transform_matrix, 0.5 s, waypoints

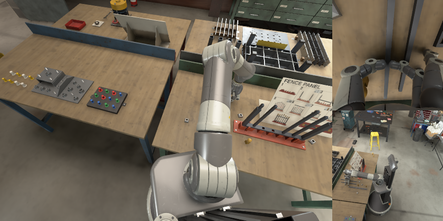R 565 -388 14, 3 5 -100, 45 89 6, 5, tips 0 -15 157, 30 100 174, 0 13 159, -30 98 175. Base. Head -10 58. Camera 8 144 888, 52 -9 -85, -17 -98 0
matrix: -0.893 0.449 0.030 0.565 0.450 0.892 0.048 -0.388 -0.005 0.056 -0.998 0.014; gripper: 0.005; thumb: 0.000 -0.015 0.157; index: 0.030 0.100 0.174; middle: 0.000 0.013 0.159; ring: -0.030 0.098 0.175
base: 0.000 0.000 0.000
head: -0.176 1.014

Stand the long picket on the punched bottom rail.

matrix: -0.896 0.443 0.022 0.566 0.444 0.895 0.044 -0.319 0.000 0.050 -0.999 0.065; gripper: 0.000; thumb: 0.000 -0.002 0.149; index: 0.030 0.094 0.176; middle: 0.000 -0.008 0.145; ring: -0.030 0.095 0.176
